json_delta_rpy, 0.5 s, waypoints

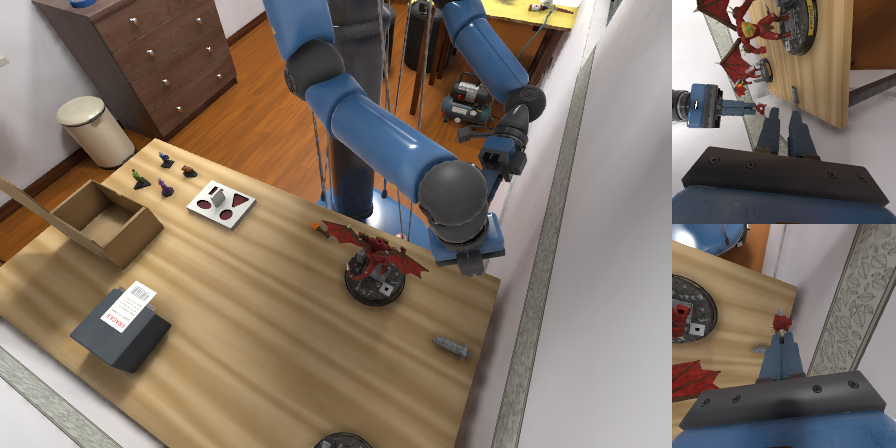R 541 -5 180, 7 38 -92, 28 88 39, 4. L 412 90 157, 62 -66 -43, -2 54 -84, 17. Base. Camera 726 -276 687, -55 13 -83, 28 96 -4

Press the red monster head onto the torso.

{"right": {"position": {"x": 4.5, "y": 3.7, "z": -0.9}, "rotation": {"roll": -0.1, "pitch": 1.5, "yaw": 0.0}, "grip": 0.00}, "left": {"position": {"x": 14.3, "y": -11.9, "z": 2.1}, "rotation": {"roll": -25.8, "pitch": 17.2, "yaw": 10.5}}, "base": {"forward": 0.0, "left": 0.1, "turn_left": 0.0}}
